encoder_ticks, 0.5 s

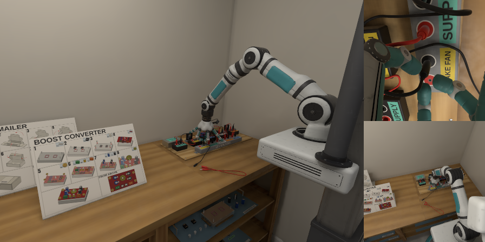R joints 1 52 87 -7 34 -115, 689 -28 76, 12 -7 -99, -49 86 -12, 21, tips 0 -19 133, 112 -36 130, 11 15 133, -11 15 132, -113 -37 129. Torso joints 814. Base. Camera -201 865 570, 76 -59 -28, -61 -79 4
2059,2642,3036,1967,2436,734,21,0,-19,133,112,-36,130,11,15,133,-11,15,132,-113,-37,129,814,0,0,2048

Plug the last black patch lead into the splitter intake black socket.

2059,2647,3026,1968,2442,734,11,0,-14,132,113,-37,129,8,11,133,-8,11,132,-112,-37,129,814,0,0,2048
